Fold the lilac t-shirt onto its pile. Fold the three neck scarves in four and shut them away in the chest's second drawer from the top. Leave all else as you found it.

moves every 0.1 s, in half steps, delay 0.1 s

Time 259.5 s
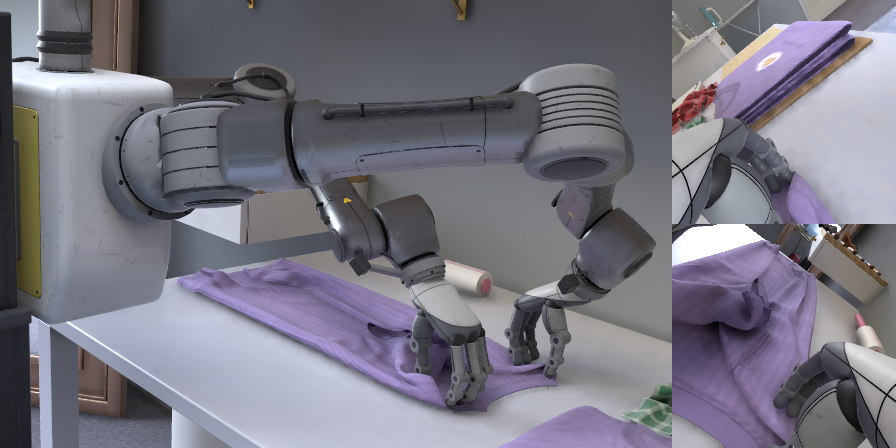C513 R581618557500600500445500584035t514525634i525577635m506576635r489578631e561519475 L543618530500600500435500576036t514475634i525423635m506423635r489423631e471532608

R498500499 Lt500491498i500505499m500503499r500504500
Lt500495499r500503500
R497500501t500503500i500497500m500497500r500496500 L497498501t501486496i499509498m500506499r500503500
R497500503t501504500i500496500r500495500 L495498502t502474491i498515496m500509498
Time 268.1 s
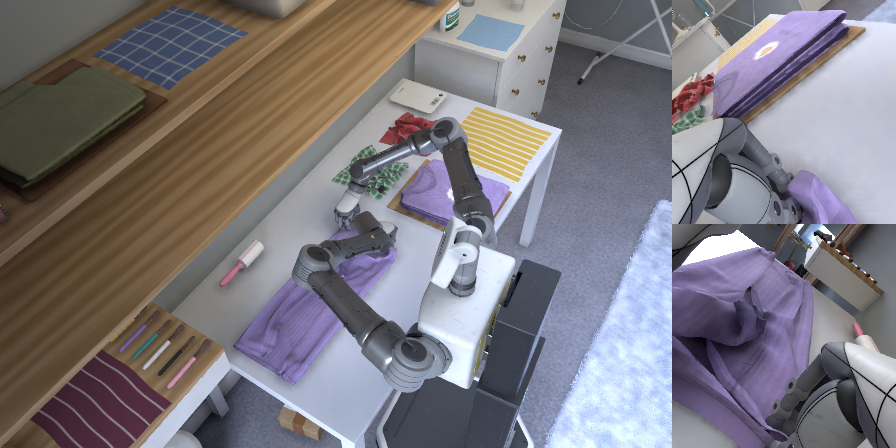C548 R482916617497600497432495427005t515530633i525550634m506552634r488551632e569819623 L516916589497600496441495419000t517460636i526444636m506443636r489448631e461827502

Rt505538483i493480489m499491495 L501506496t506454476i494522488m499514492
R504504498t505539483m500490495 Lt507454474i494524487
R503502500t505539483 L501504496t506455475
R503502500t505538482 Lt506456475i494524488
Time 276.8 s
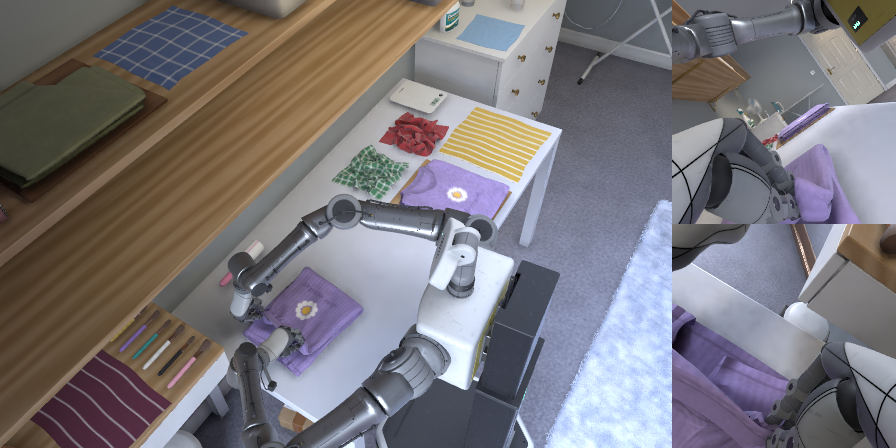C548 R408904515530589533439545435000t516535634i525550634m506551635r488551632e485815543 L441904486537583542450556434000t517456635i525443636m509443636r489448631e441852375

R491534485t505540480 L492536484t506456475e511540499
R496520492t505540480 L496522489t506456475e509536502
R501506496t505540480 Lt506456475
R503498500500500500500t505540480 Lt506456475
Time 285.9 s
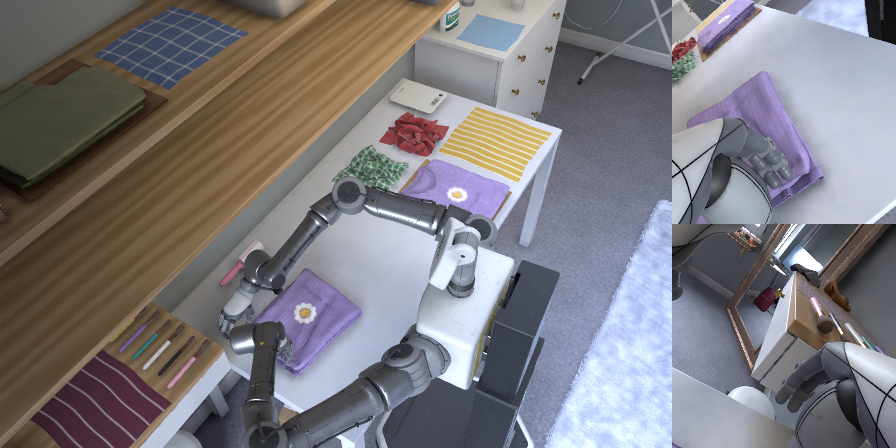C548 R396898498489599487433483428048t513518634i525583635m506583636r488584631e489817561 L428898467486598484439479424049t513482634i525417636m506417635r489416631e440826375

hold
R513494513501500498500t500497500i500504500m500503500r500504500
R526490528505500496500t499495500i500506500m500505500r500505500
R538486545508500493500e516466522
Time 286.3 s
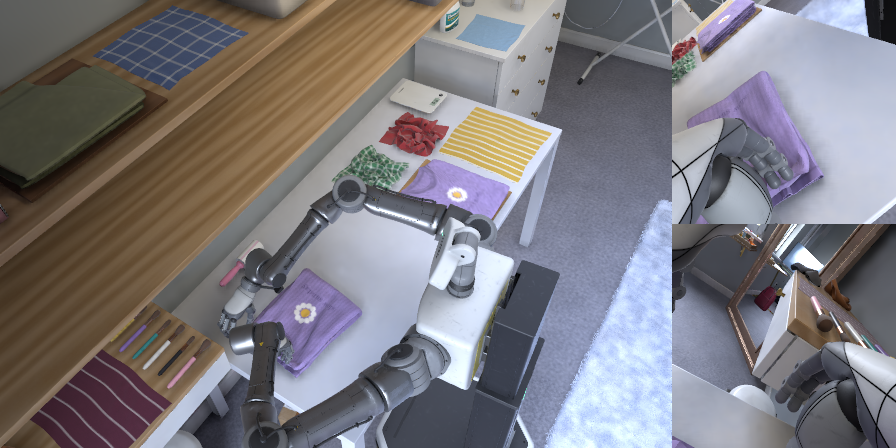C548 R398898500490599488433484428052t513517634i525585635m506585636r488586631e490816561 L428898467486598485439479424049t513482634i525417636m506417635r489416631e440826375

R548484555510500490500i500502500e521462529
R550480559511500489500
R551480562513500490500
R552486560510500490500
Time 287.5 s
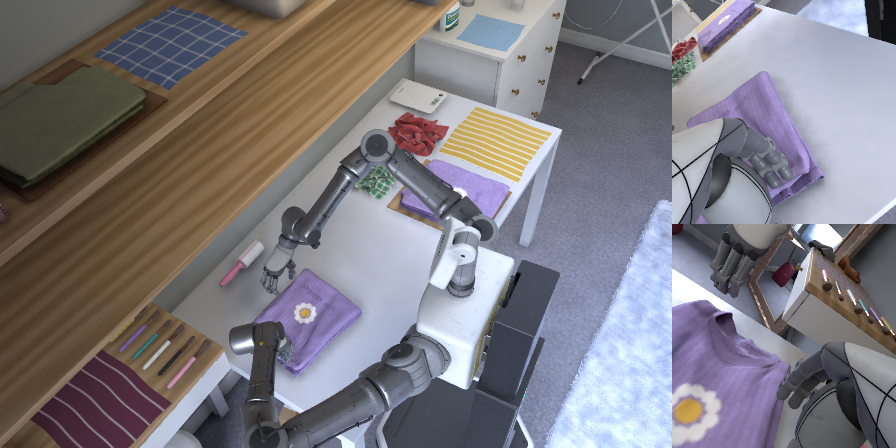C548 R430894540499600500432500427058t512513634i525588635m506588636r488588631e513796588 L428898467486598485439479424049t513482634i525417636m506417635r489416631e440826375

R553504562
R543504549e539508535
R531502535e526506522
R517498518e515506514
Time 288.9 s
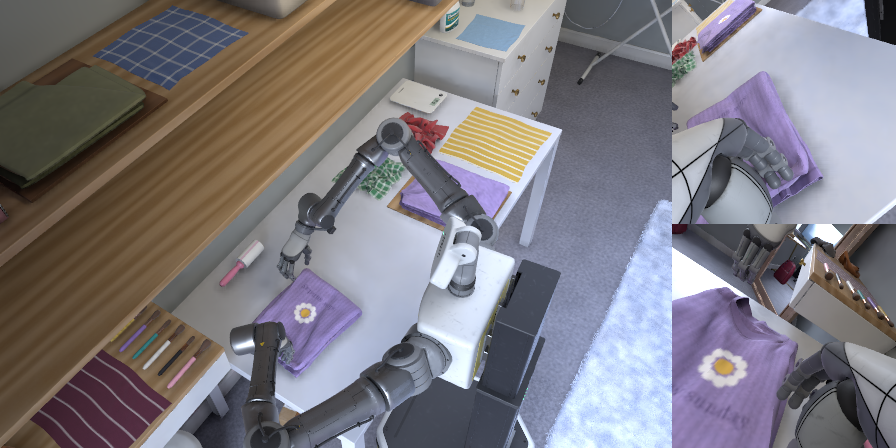C548 R441895553500600500432500427058t512513634i525588635m506588636r488588631e525796600 L429897466486598484439479423049t513482634i525417636m506417635r489416631e441826375

R501498508 B497496506
R501498508502502501500 B497495507
R500500510502504501500 B496494508
R500498510499504502500 B495494509
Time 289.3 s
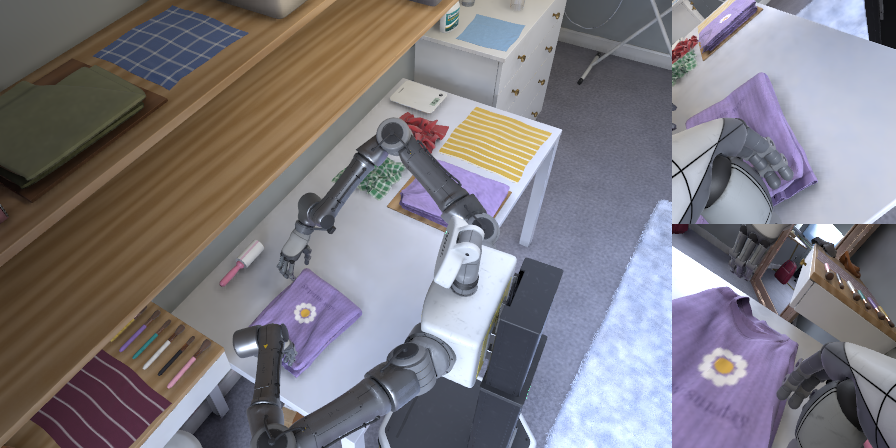C548 R441895553500600500432501427058t512513634i525588635m506588636r488588631e525797600 L431898464487598484441479422049t513482634i525417636m506417635r489416631e444826373

R499498512499504502500 B494493511
R499498514500506500500 B494492512
R499498514500506500500 B494492512
R498498516500504500500 B493491513
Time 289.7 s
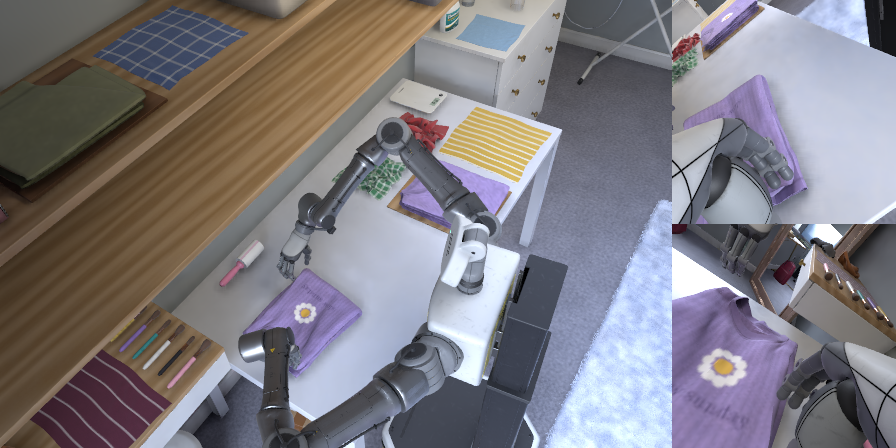C548 R441895553500600500432500427058t512513634i525588635m506588636r488588631e525796601 L435897461487598484443479420049t513482634i525417636m506417635r489416631e451826371

R498500516500504500500 B492490514
R499498517500506500500 B492490515
R498498519500508500500 B492490516
R495498519502508501500 B492489517
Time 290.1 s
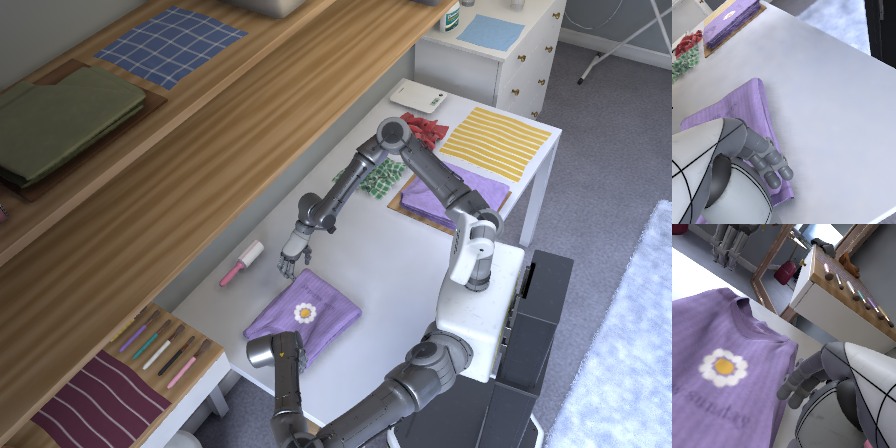C548 R441895553500600500432500427058t512513634i525588635m506588636r488588631e525797602 L441897457488598483447479418049t513482634i525417636m506417635r489416631e460826368

R495498519502506501500 B491488517
R496498522500506500500 B491488518
R497500523500508500500 B491488518
R496498522500508500500 B490487519
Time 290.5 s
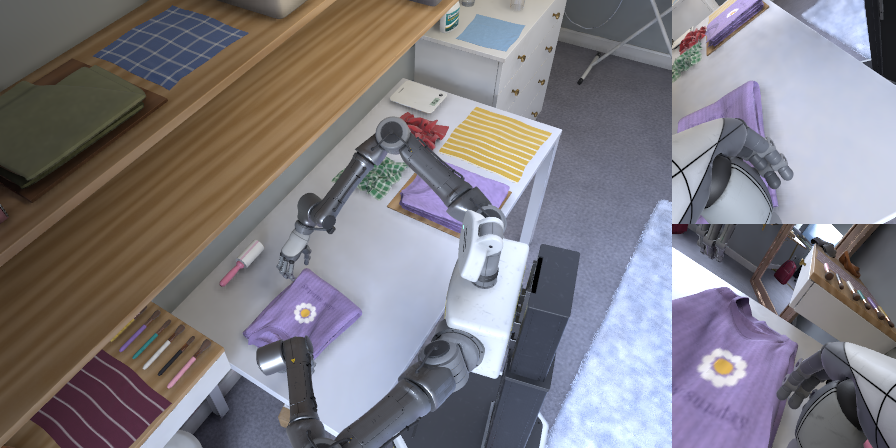C548 R441895553500600500432500427058t512513634i525588635m506588636r488588631e525797602 L447897453489598483452479415049t513482634i525417636m506417635r489416631e472826365

R496498522500508500500 B490487519
R497498523499508502500 B490487519
R496498525500508503500 B490486520
R494500524502508501500 B490486520
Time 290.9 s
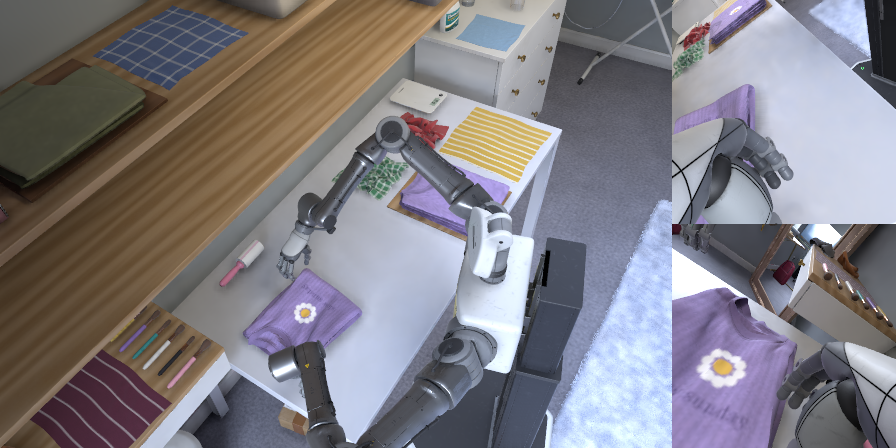C548 R441895553500600500432500427058t512513634i525588635m506588636r488588631e524797603 L455898449490598482457479412049t513482634i525417636m506417635r489416631e484826362

R496498522500508500500 B490487520
R496498522500508500500 B490487520
R496498522500508500500e500502500 B490486520
R494498524500508500500e500502500 B489486520
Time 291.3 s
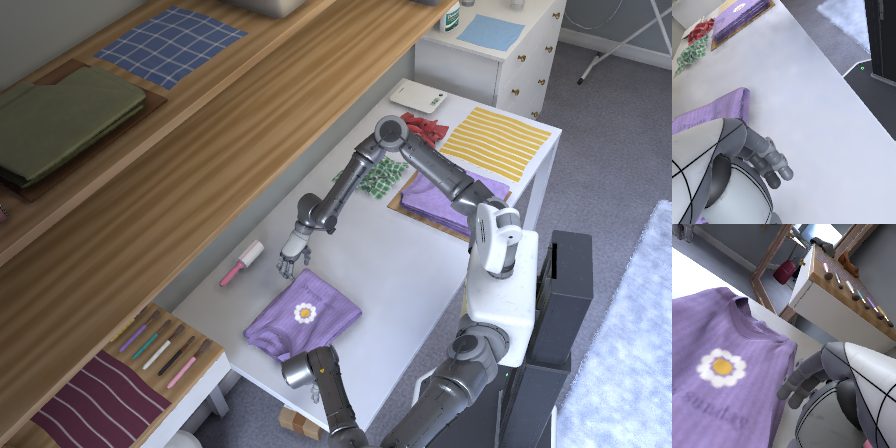C548 R441895553500600500432500427058t512513634i525588635m506588636r488588631e523796604 L463898445491598481462479410049t513482634i525417636m506417635r489416631e498826360

R496498525500508500500e500504503 B489487520
R498498522502506501500e500506503 B489488520
R499494514502506501500 B488488519
R499494512502508501500 B488488519
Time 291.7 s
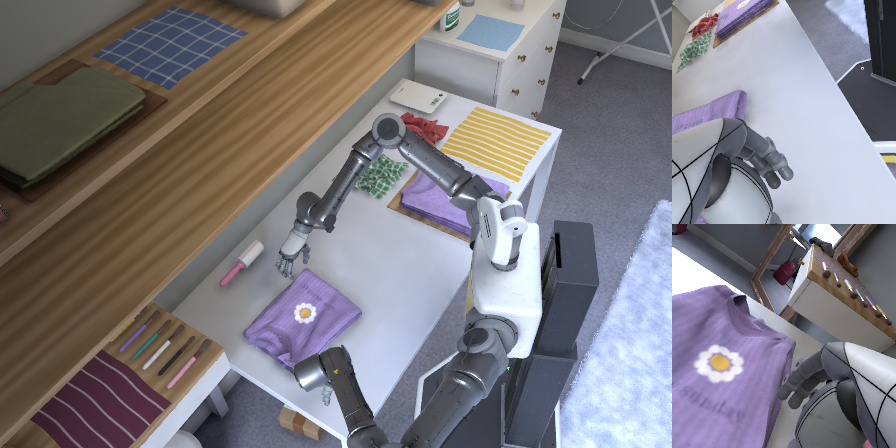C548 R440896555500600500432500427058t512513634i525588635m506588636r488588631e523795605 L470897443492598480468479408049t513482634i525417636m506417635r489416631e511826359

R501494511502508501500 B489489519
R503496510502506501500 B490489517
R501496508502506501500 B490490516
R503498510502506501500 B490491514
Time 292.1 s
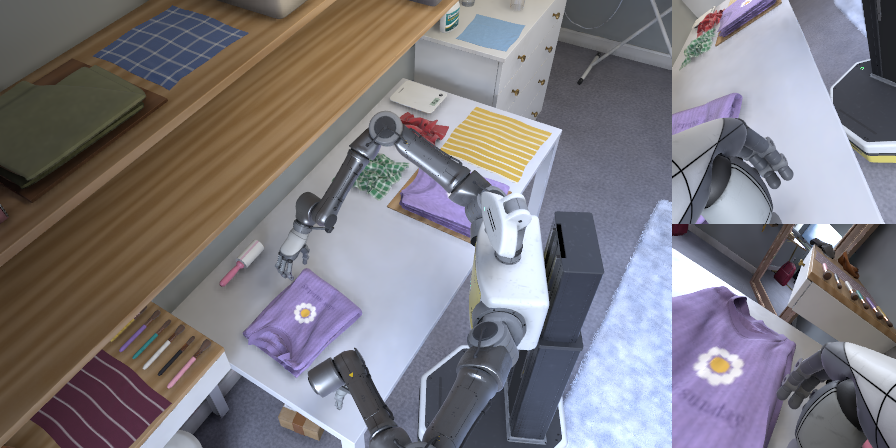C548 R439895554500600499432500426058t512513634i525588635m506588636r488588631e522792604 L478897440493598480473479406049t513482634i525417636m506417635r489416631e526825357

R502500507502506501500 B489492512
R504500505500506500500 B490493511
R505498504502504501500 B491493511
R505498504502504501500 B493492512
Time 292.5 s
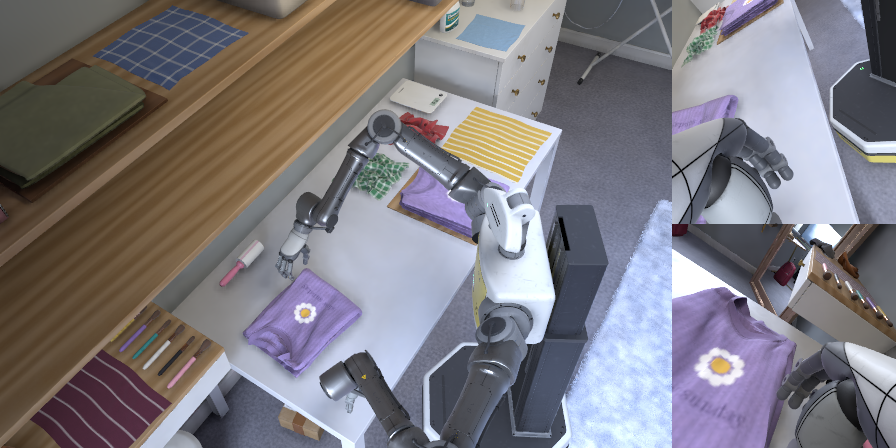C548 R440895554500600499432500427058t512513634i525588635m506588636r488588631e522790603 L485897437494598480477479405049t513482634i525417636m506417635r489416631e538824357

R507500501502504501500 B494492512
R506500502502504501500e485548516 B496492512
R506500502e482552517 B497491511
R504500498502502501500e481556521 B498491510
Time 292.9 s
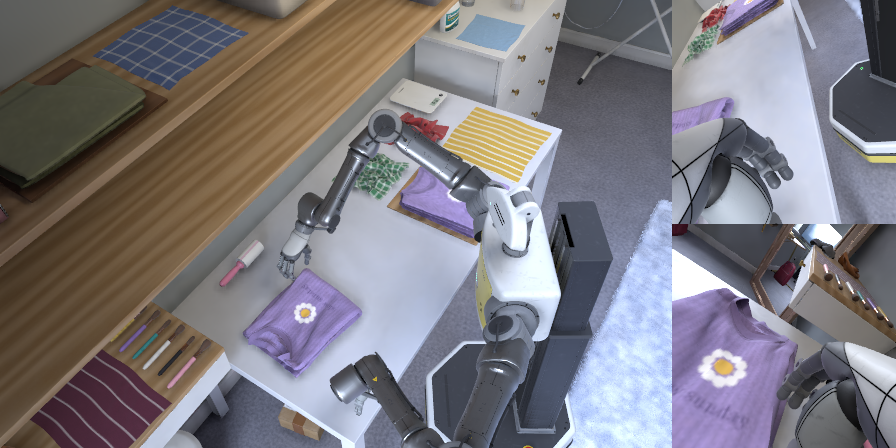C548 R441895554500600499432500427058t512513634i525588635m506588636r488588631e524788602 L491897436495598480480479404049t513482634i525417636m506417635r489416631e547824356

R504502498e481558521 B499493509
R504502498500502500500e481558521 B499494507
R503502492e481560521 B498495506
R503502492502502501500e483560525 B498497504
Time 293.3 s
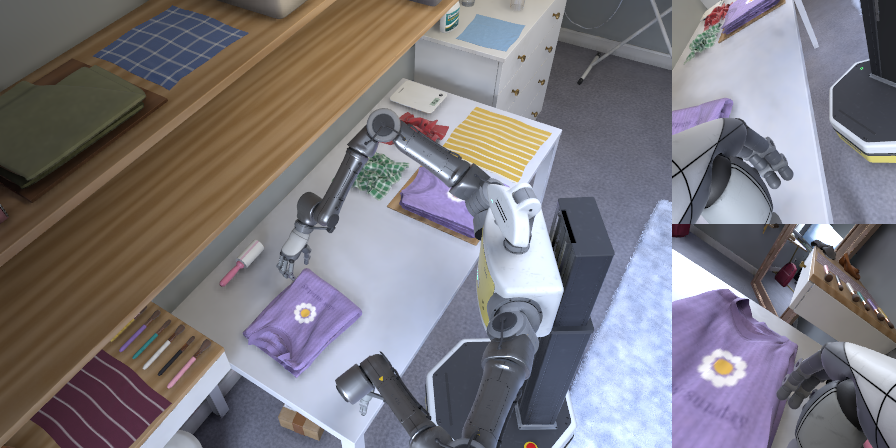C548 R441895554501600499433500426058t512513634i525588635m506588636r488588631e523787603 L493897435495598480482479404049t513482634i525417636m506417635r489416631e552824357

R506500492e483558522 B499499502
hold
R507502491
hold
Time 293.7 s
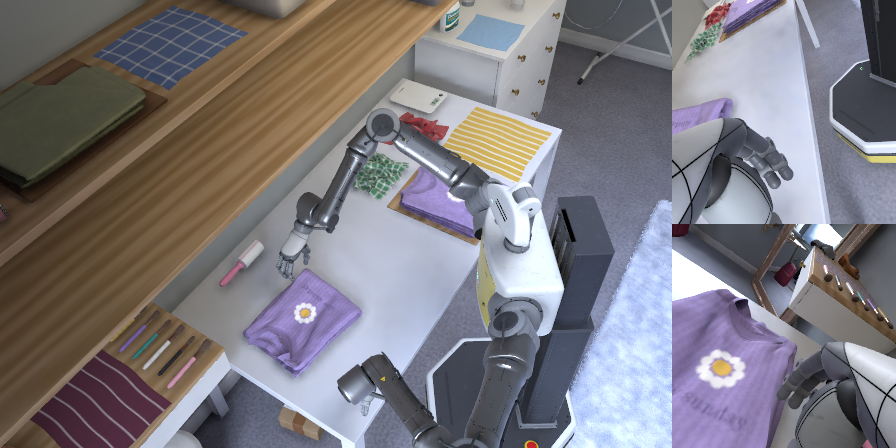C548 R440895553500600499432500426058t512513634i525588635m506588636r488588631e522787602 L494897435496598480483479404049t513482634i525417636m506417635r489416631e554824358

hold
hold
L506500499
Re483570535
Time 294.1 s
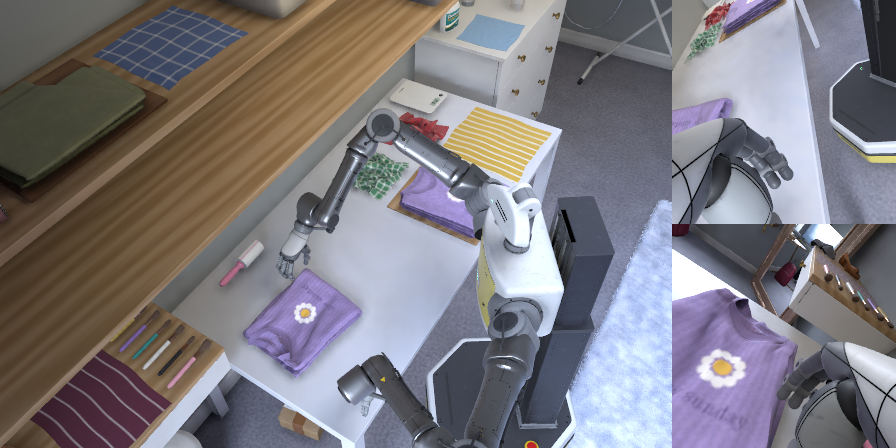C548 R441895553500600499432500426058t512513634i525588635m506588636r488588631e523787603 L494897435496598480483479404049t513482634i525417636m506417635r489416631e554824358

Re488588554 L501502498
R506502495e492610569
R507502498e494622574
R506500499e493620561
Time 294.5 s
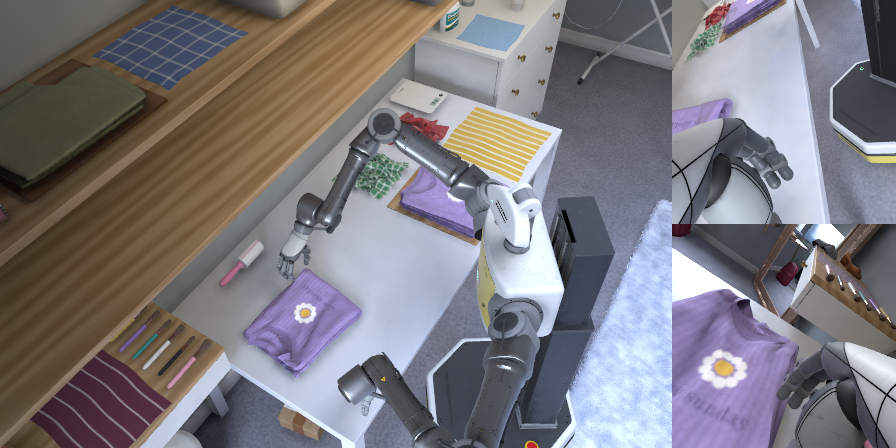C548 R441895553501600500433500426058t512513634i525588635m506588636r488588631e524794610 L494897435496598480483479404049t513482634i525417636m506417635r489416631e553824358

Re490616543
Re490608530
Re491600521
R503502492e490600513
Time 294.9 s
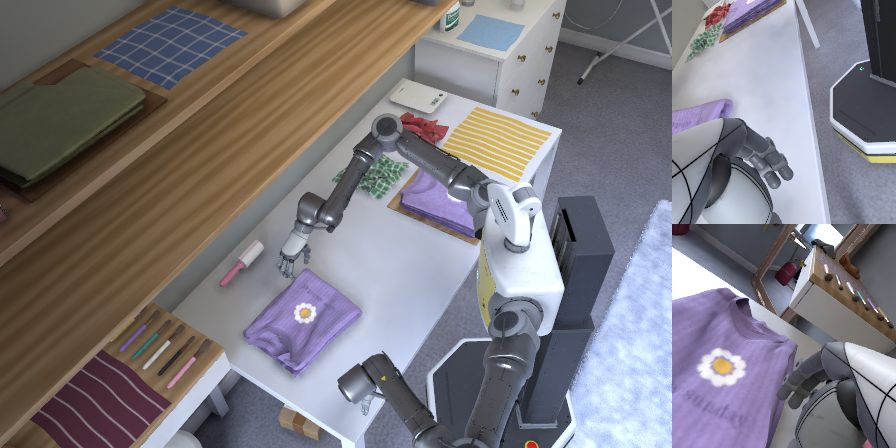C548 R441895554500600500432500426058t512513634i525588635m506588636r488588631e526815624 L494897436495598480483479404049t513482634i525417636m506417635r489416631e554824358

Re491604508
Re490600500 Le456516521
R504500495500502500500e489596494 Le456518521
R504500495e487574487
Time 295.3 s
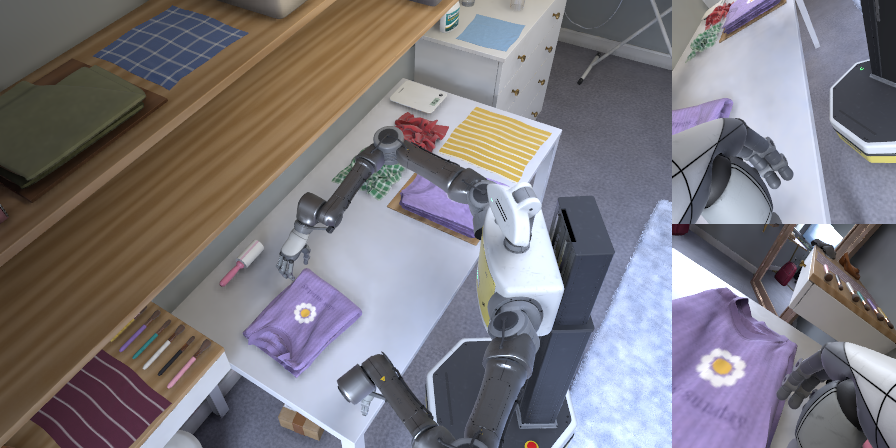C548 R441895554500600500432500426058t512513634i525588635m506588636r488588631e527829628 L494897435496598480483479404049t513482634i525417636m506417635r489416631e553824358

Re487542485
R504500495
hold
hold
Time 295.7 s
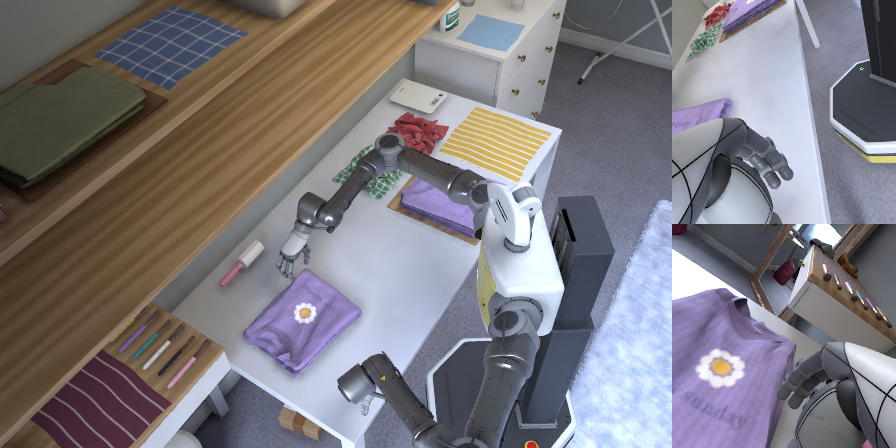C548 R441895554500600500432500427058t512513634i525588635m506588636r488588631e528836628 L494897436495598480483479404049t513482634i525417636m506417635r489416631e553823358

Rt500501500i500498500m500499500r500499500 L501500506502494501500t500501500i500498500m500499500r500499500
R504500498t500505500m500498500 L501498516502484501500t499503500i500496500m500496500r500497500
R506502499499500502500t500501500i500499500m500499500 L499498527503476502500r500497500
L497498536506470502500
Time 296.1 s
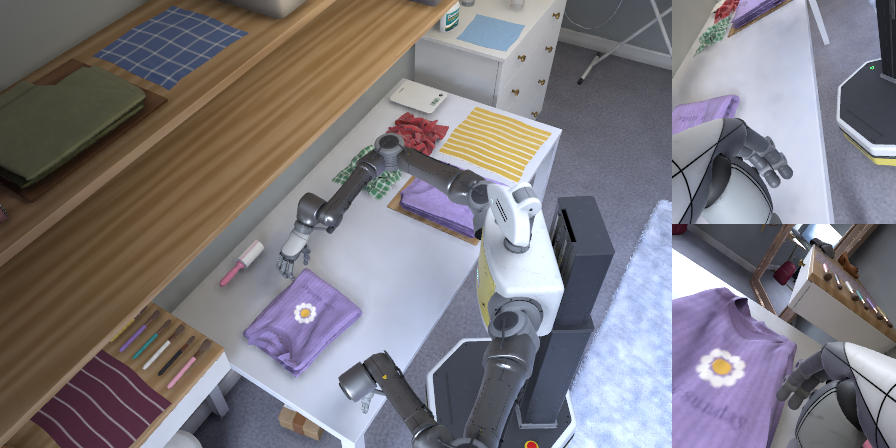C548 R441895554500600499432500427054t513516634i525587635m506587636r488588631e528837628 L494897438497598480491480403053t513483634i525415636m506414635r489414631e553824358

R507502498 L498500539506468502500r500499500
R507504498500498503500 L498500539505466504500
R506504499 L496498538506466505500
R506502499 L496498538506468505500
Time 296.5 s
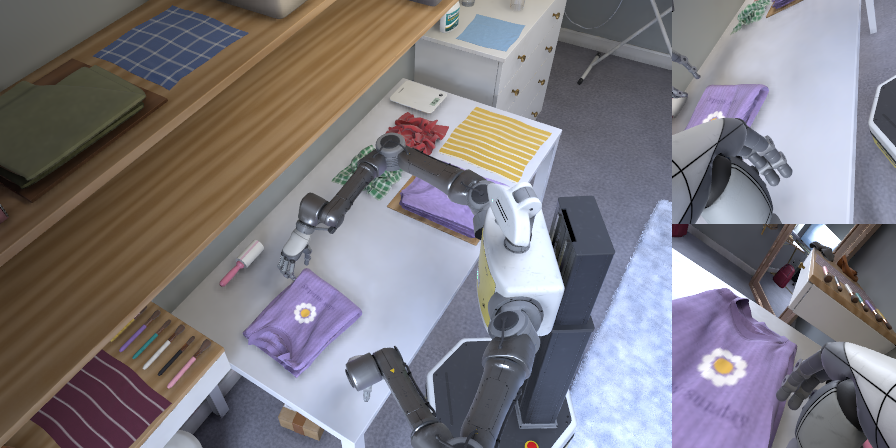C548 R441896554498600499433498426055t513515634i525587635m506587636r488588631e529837629 L493896448500598483516483403055t513485634i525414636m506413635r489413631e551825359

R507502498500500500500 L496498538505468504500
R507504498499500502500 L497498540506466505500
L497498540506466505500
R507502498 L498498539506468505500
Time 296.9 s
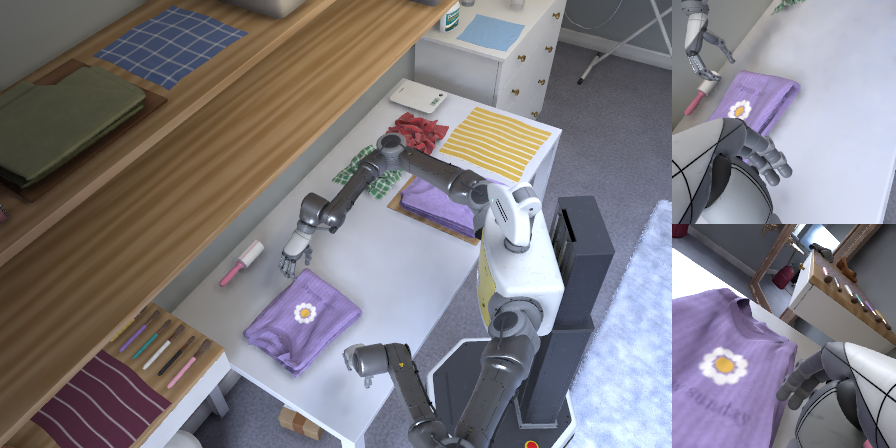C548 R442896554498600498433497426056t513515634i525587635m506587636r488588631e530838630 L492895457501599487540487409055t513485634i525414636m506413635r489413631e547829360

R507504498499500502500 L498498539508468503500
R507504498 L496498538506466502500
R506504499 L498500539505466504500
R506504499 L498500539505468504500
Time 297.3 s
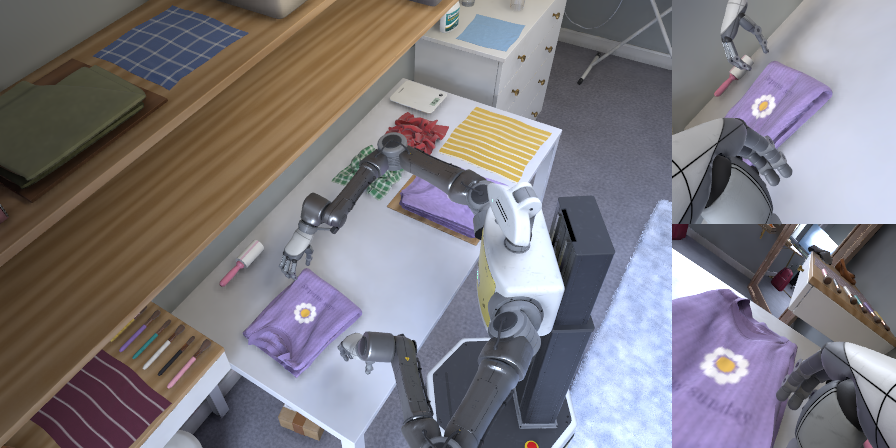C548 R442897554497600497433496426056t513515634i525587635m506587636r488588631e530838631 L490894467503600491562491422055t513485634i525414636m506413635r489413631e541836364

R507504498499498502500 L496498538506468505500
R507502498 L496496538506466505500
R506502499 L498498539505466504500
R506502499 L499498540505468504500
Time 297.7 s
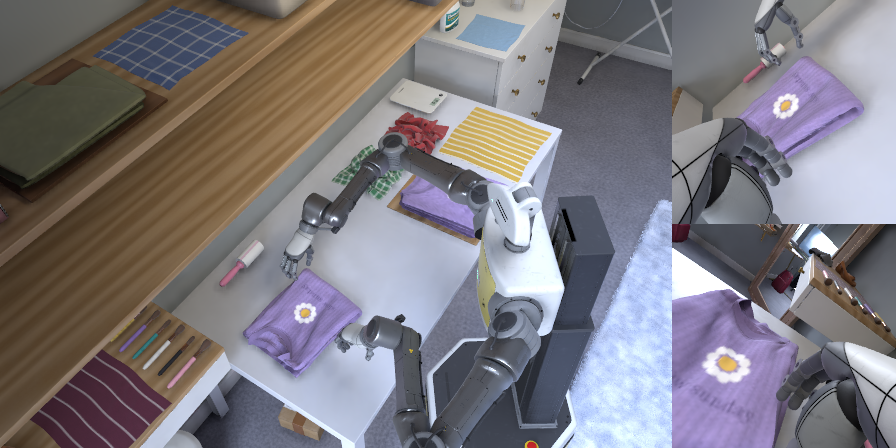C548 R443897555496600496433495426056t513515634i525587635m506587636r488588631e531839631 L489893476502600496580496441055t513485634i525414636m506413635r489413631e533844371

R507504498 L499498540505468504500e432532579
R507504498 L498500539505468504500e433526583
R507504498499500502500 L496502538503468502500
L496504538500468503500
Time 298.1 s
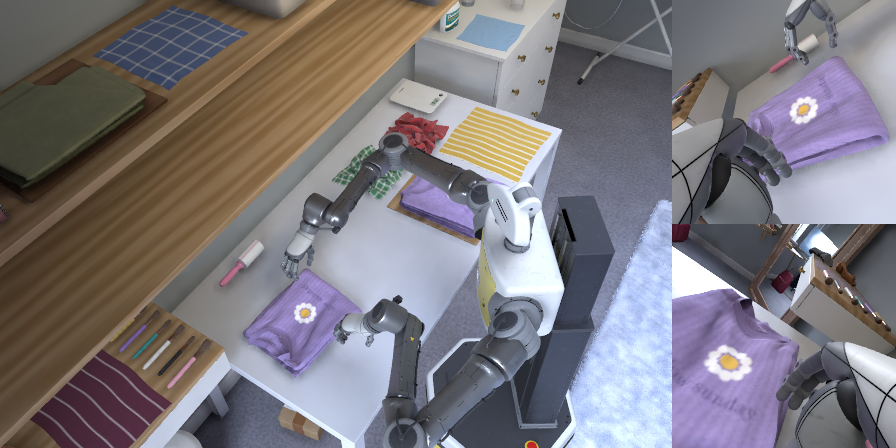C548 R443898555496600496433494426056t513515634i525587635m506587636r488588631e531839632 L488892485500600500593500462055t513485634i525414636m506413635r489413631e523850382

R507504498 L498508539500468503500
R507504498 L498510539499468504500
R507504498 L499512537498466503500
R507504498 L499510537498466503500
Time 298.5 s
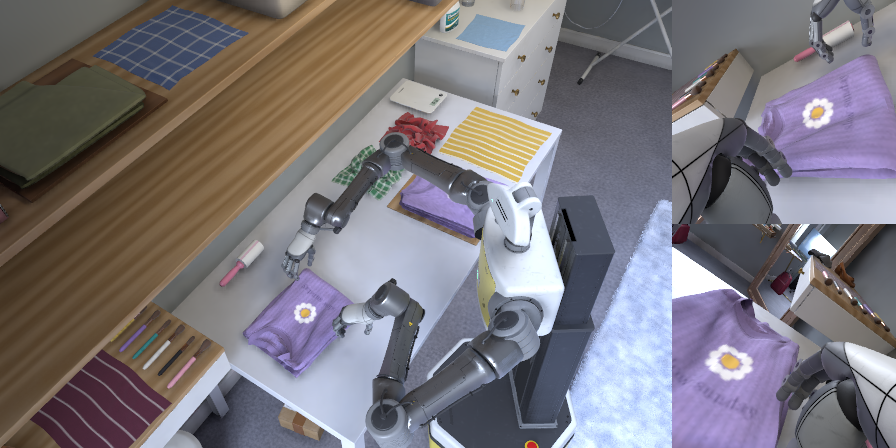C548 R444898555495600495433493426056t513515634i525587635m506587636r488588631e532840632 L487894494498600500599502487055t513485634i525414636m506413635r489413631e513856397

R507504498500498500500 L499510537499468502500e460500598
R507504498 L498512539499468502500e461478593
R507504498 L496510538499468504500e465474594
R507504498499500502500 L496510538499468504500e471478594
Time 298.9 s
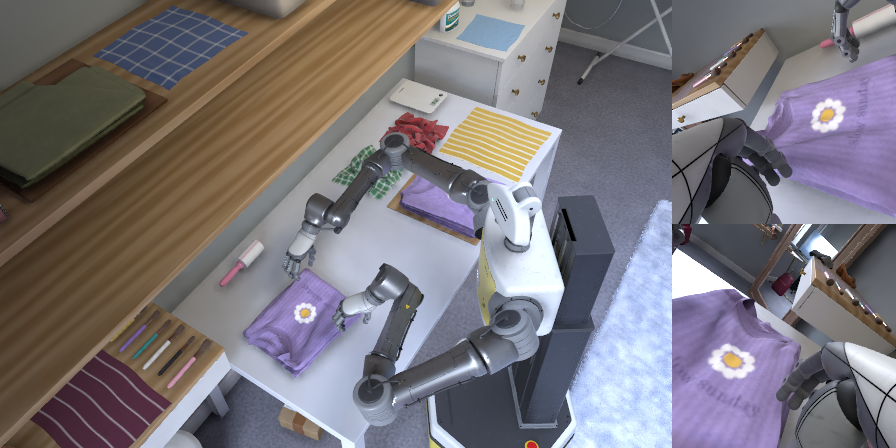C548 R444899556495600495434493425056t513515634i525587635m506587636r488588631e533840633 L485896503497600499599503513055t513485634i525414636m506413635r489413631e506856414

R507504498 L497510536499466502500e475478594
L499508537499466502500e478472594
R507504498 L499508537499468502500e481458594
R507504498 L499510537500468503500e485450595
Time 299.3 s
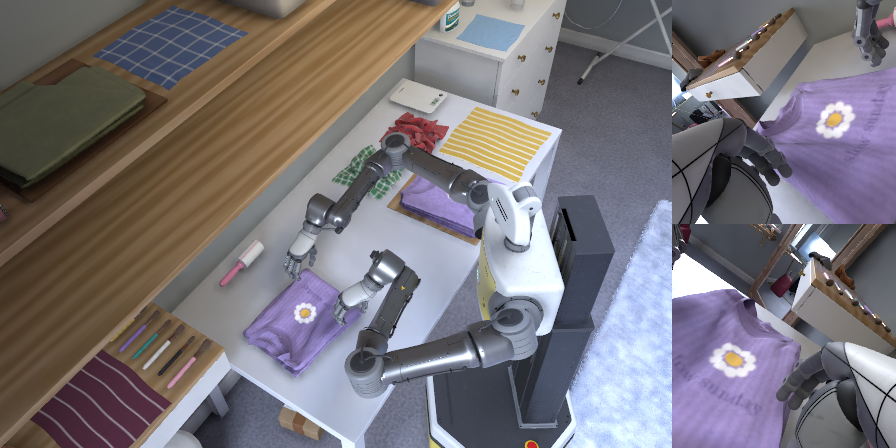C548 R445900556494600494434492425056t513515634i525587635m506587636r488588631e533841633 L484898512496600497593505538055t513485634i525414636m506413635r489413631e501851430

R507504498 L497508536499466504500e491454594
R507504498 L497508536500468503500e496464596
R507504498499498502500 L497508536499468502500e502472592
R507504498 L499508537499468502500e506478596
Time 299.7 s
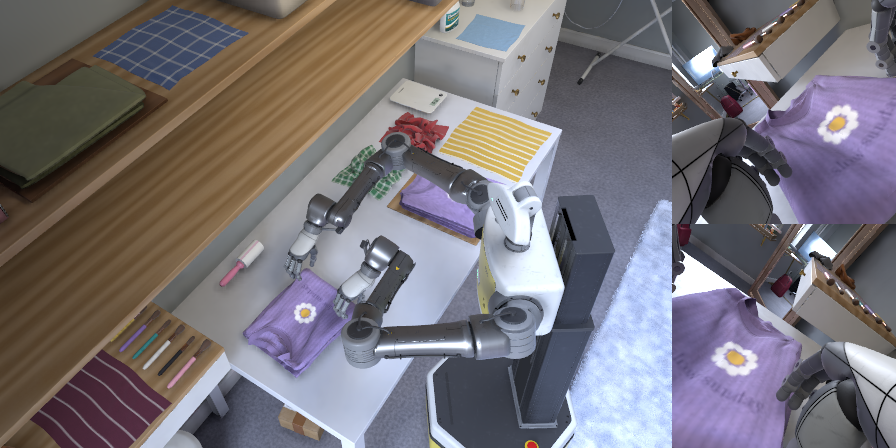C548 R445900556494600494434492425056t513515634i525587635m506587636r488588631e534841634 L483900520494600495580508560055t513485634i525414636m506413635r489413631e498840446

L500506530500474503500e508486577
R505502496 L501504518502482501500e508494565
L502504507
L503502500500498500500
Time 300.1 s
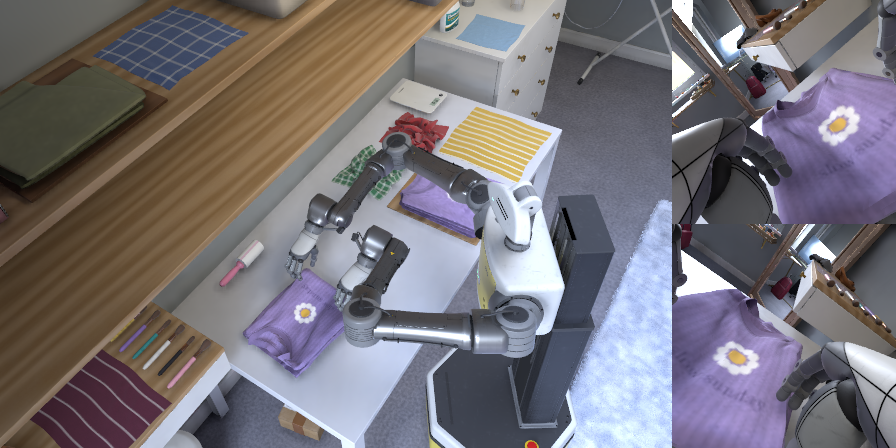C548 R446901557494600493435491425056t513515634i525587635m506587636r488588631e534841634 L482901526494600493568509573055t513485634i525414636m506413635r489413631e499835458

L504502498
hold
R505504496
R508508499502502501500 L506508499e505504532
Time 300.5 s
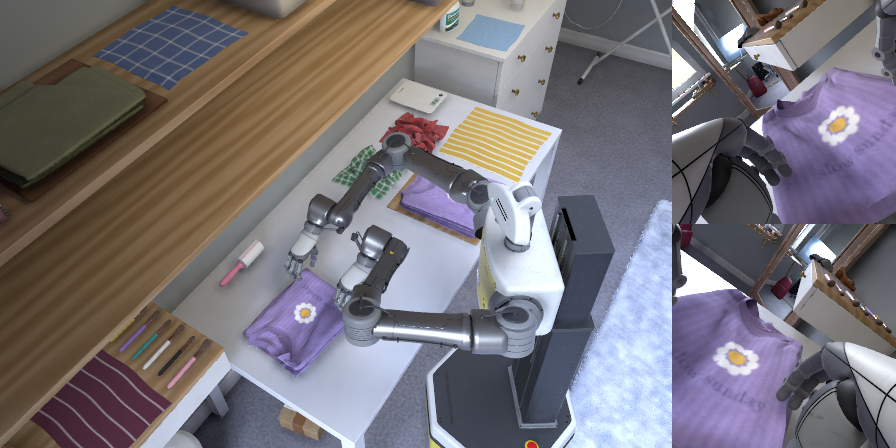C548 R446901556494600493435491425056t513515634i525587635m506587636r488588631e534841634 L482901526494600493568509573055t513485634i525414636m506413635r489413631e499835459

R512514501 L506518499e506498535
R514524501501504498500 L506526499500502500500e506494538
R516532502501504498500 L506530499e509494535
R513536500500504500500 L504534498502502501500e506490538
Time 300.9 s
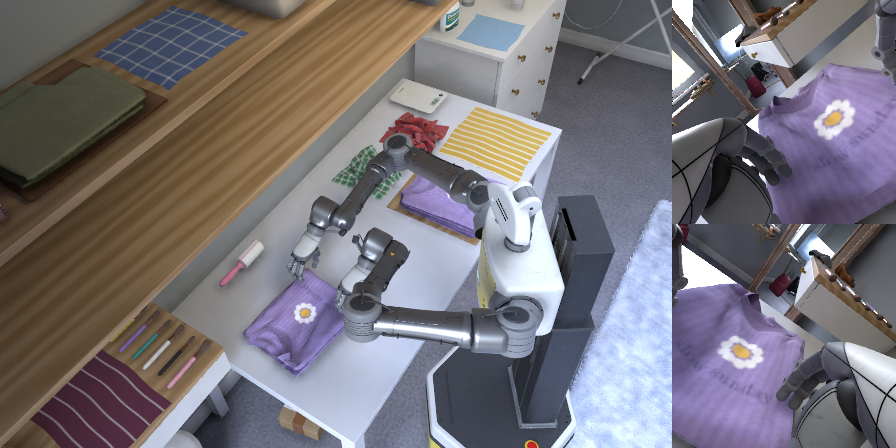C548 R447905557494600494433491426056t513515634i525587635m506587636r488588631e535843635 L482905527494600493568509572055t513485634i525414636m506413635r489413631e499833460

R508536499 L502534497e508490539
R507538498 L502534497e510496546
R505536496 L504534498e508514539
R505532496 L504528498e507526533
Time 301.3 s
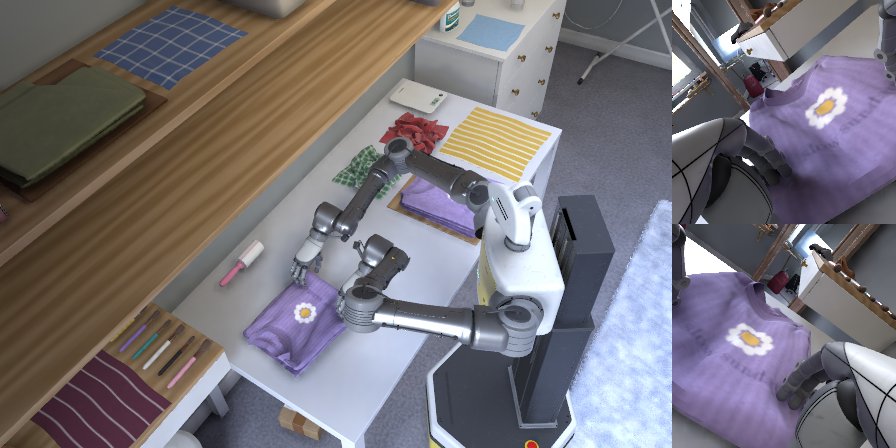C548 R448912558493600494432491427056t513515634i525587635m506587636r488588631e537848635 L482913527493600493569509572055t513485634i525414636m506413635r489413631e500828464

R506524495 L502520497
R505514496 L504514498i500500499m500501500
Rm500499500
L502510497
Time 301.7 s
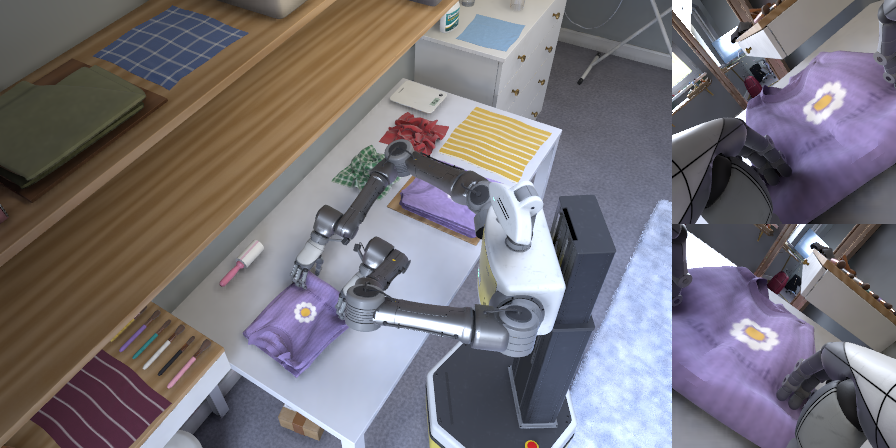C548 R448915558493599493432490427056t513515634i525587635m506587635r488588631e537851635 L482915527492599493569510572056t513485634i525413635m506412635r489413631e501829466

Li500501500
Rt500501500i500498500m500498500r500498500 Lt500498500i500502501r500502500
R504508495t501505500i500495500m500495500r500495500 L504510495t501495500i500505501m500504501r500505500
R502508494r500495500 L502510494r500505500
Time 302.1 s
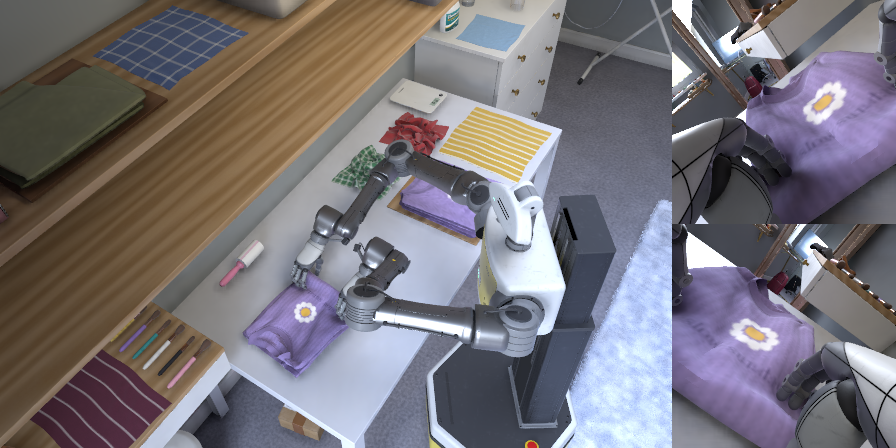C548 R448915558492599493432490427055t513515634i525587635m506587635r488586631e537851635 L482915527492599493569510572054t513484634i525414635m506413635r489414631e501830466

R502508494t501505500i500495500m500495500r500495500 L501510496t501496500i500505500m500504501r500505500
R502508494t501504500i500495500m500495500r500495500 L501510496t501496500i500506500m500505501r500505500
Rt501504500m500495500r500495500 L502510494t501496500m500505500r500505500
R504508495t501504500i500496500m500495500r500495500 Lt501496500i500506500m500505500r500505500
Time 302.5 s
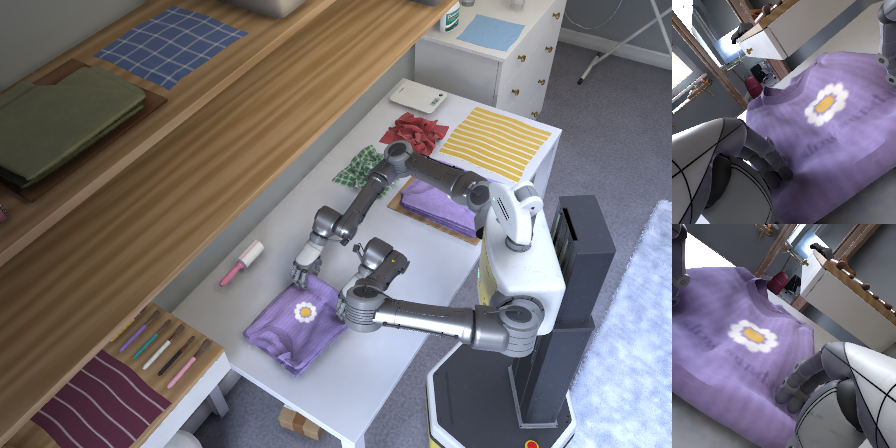C548 R447915557492599493432490427044t514521634i525582635m507581635r488580632e536851634 L481915526492599493568511572044t514478634i525418636m506418635r489420631e500829465

R504508495t501504500i500496500m500495500r500495500 L502510497t501496500i500506500m500505500r500505500
R502508494t501504500i500496500m500495500r500495500 L501510496t501495500i500506500r500505500
Rt501504500i500496500m500495500r500495500 Lt501495500i500507500m500504501r500505500
R504508495t501504500i500496500m500495500r500495500 L504512495t501495500i500507500m500504501r500505500
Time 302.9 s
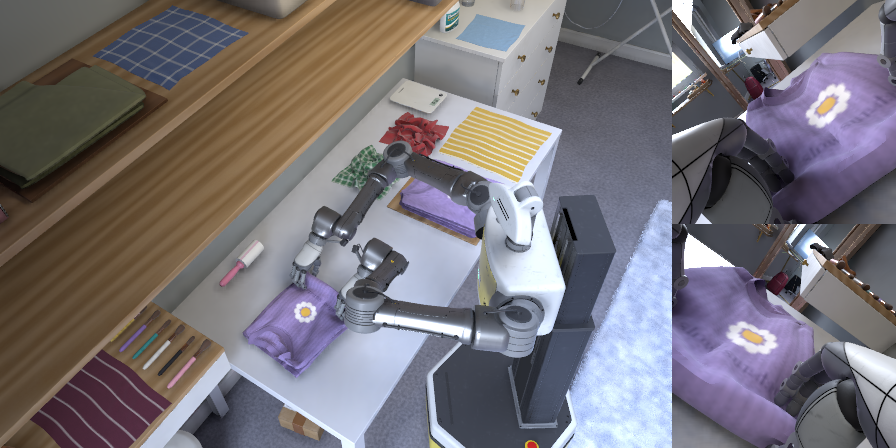C548 R447915556493599493432490427035t514526634i525579635m507576636r488572632e535851633 L480915525492599493568511572035t515473634i525423636m506422635r489427631e500829464

R502508494t501505500i500496500m500494500r500495500 L504512495t501495500i500503499m500505500r500505500
Rt501505500i500496500m500494500r500495500 L501512496t501495500m500505500r500505500
R502510494t501505500i500496500m500494500r500494500 L501512496t501495500m500505500r500505500
R502510494t501505500i500496500m500494499r500494500 L504512495t501495500m501500500r500506500
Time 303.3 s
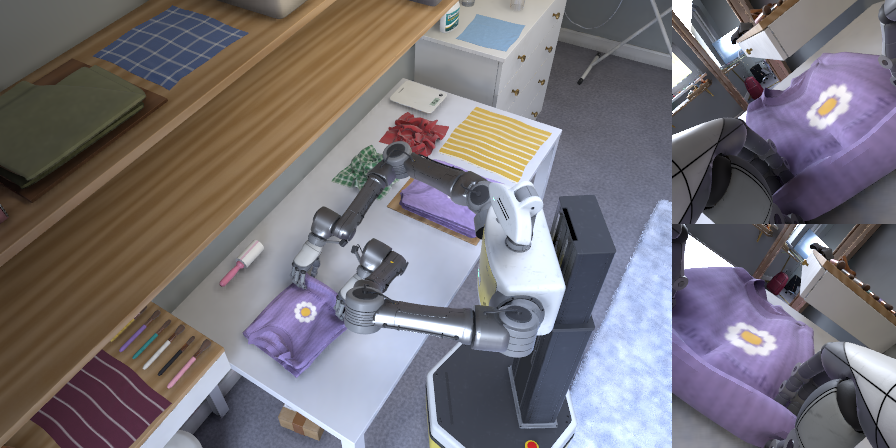C548 R446915556493599493432490427028t515529635i525576635m507573636r488567632e535851633 L480915525492599493569510572028t515469635i525425635m506425635r489432632e500829464

R502510494t501506500i500496500m500493499r500494500 L504512495t501495500i500499500m500499500r500506500
Rt501506499i500496500m500494499r500494500 L501512496t501495500r500506500
R504508495t501506499i500496500m500494499r500494500 L501510496t501495500r500506500
R502508494t501506500i500495500m500494500r500494499 L502510494t501495500i500498501r500506499
